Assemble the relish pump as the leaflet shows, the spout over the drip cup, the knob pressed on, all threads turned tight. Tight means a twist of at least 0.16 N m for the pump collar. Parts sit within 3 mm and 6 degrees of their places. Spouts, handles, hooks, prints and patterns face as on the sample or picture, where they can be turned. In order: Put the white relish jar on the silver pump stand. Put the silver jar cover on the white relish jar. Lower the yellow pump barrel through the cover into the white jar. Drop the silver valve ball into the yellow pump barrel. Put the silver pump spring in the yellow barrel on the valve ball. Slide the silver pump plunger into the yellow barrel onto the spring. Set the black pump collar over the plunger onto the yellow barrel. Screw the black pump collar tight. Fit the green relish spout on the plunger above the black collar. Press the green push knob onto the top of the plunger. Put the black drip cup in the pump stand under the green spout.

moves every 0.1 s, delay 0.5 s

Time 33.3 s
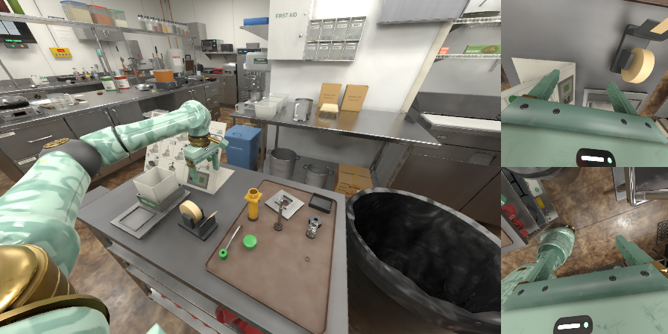C534 R631554224500600500586500448110e597489160 L463596369499600500445499417089e407548320 E531534

L554516496500507499500
L553516495500506500500
L553516494
L553516491
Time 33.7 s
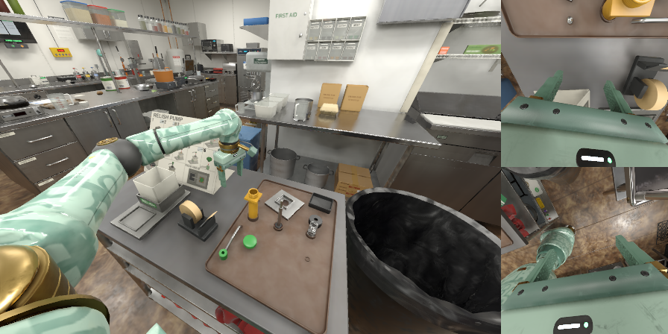C534 R631554224500600500586500448110e597489160 L486602369499600500435499424077e424551328 E531534

L552515489
L545513489501500499500
L535510490
L523506493
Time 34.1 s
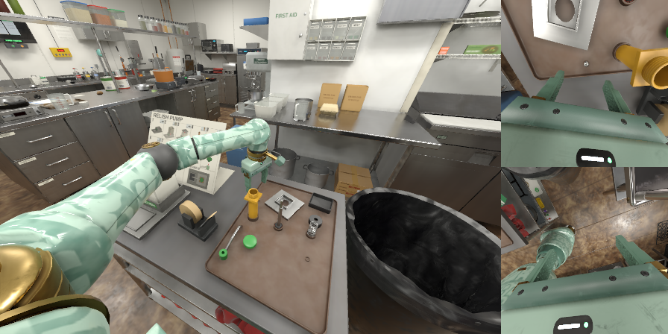C534 R631554224500600500586500448110e597489160 L512610368499600499428499431073e450556331 E531534

L510502497
L502500499
hold
hold
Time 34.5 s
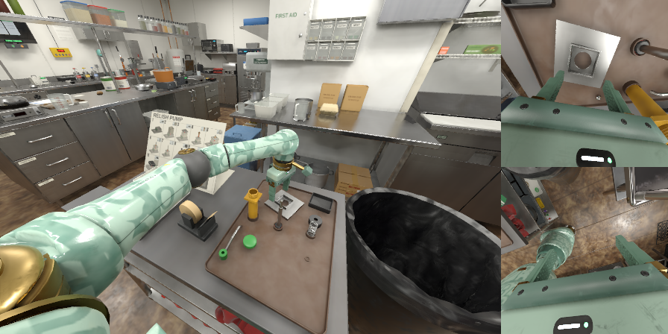C534 R631554224500600500586500448110e597489160 L531615363500600500428499431073e467559328 E531534

hold
L500506497
L500513495
L499515496
